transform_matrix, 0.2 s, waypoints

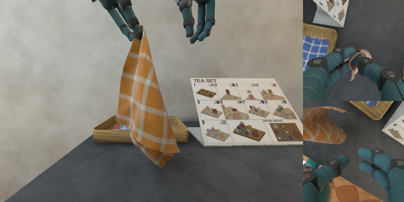R 461 -106 1147, 2 12 -99, 58 -81 -9, 14, tips 0 -16 145, 12 15 147, -12 16 146. L 443 35 1141, 9 -59 -80, -99 -14 0, 0, tips 0 5 146, 12 -5 148, -12 -5 147. Base. Head 0 6. Camera 192 0 1004, 99 0 -10, 0 -100 0
right matrix: 0.811 0.585 0.017 0.461 0.579 -0.806 0.122 -0.106 0.086 -0.089 -0.992 1.147; gripper: 0.014; thumb: 0.000 -0.016 0.145; index: 0.012 0.015 0.147; middle: -0.012 0.016 0.146
left matrix: 0.114 -0.990 0.089 0.443 -0.792 -0.144 -0.593 0.035 0.600 -0.003 -0.800 1.141; gripper: 0.000; thumb: 0.000 0.005 0.146; index: 0.012 -0.005 0.148; middle: -0.012 -0.005 0.147
base: 0.000 0.000 0.000
head: 0.000 0.100

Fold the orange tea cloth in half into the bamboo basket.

right matrix: 0.770 0.638 0.025 0.458 0.624 -0.760 0.179 -0.111 0.133 -0.122 -0.984 1.146; thumb: 0.000 -0.017 0.146; index: 0.012 0.016 0.147; middle: -0.012 0.016 0.147
left matrix: 0.118 -0.990 0.083 0.445 -0.846 -0.143 -0.514 0.043 0.520 -0.009 -0.854 1.152; thumb: 0.000 -0.008 0.140; index: 0.012 0.007 0.142; middle: -0.012 0.003 0.142
head: 0.000 0.108
